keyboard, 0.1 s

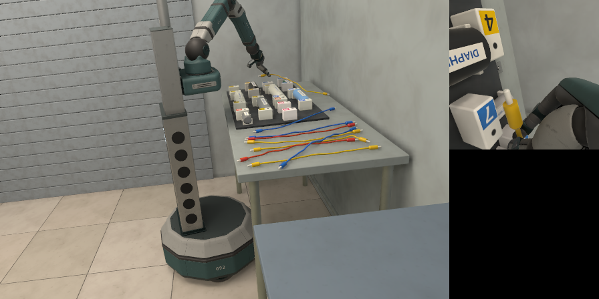R 235 460 2237, 61 80 -2, -15 14 98, 0, tips 15 41 124, 16 54 125, 7 45 62. Base. Camera 1371, -4 39 92, 100 10 0

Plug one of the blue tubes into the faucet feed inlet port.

> thumb 0 -9 1 index 0 8 1 middle 0 -1 2
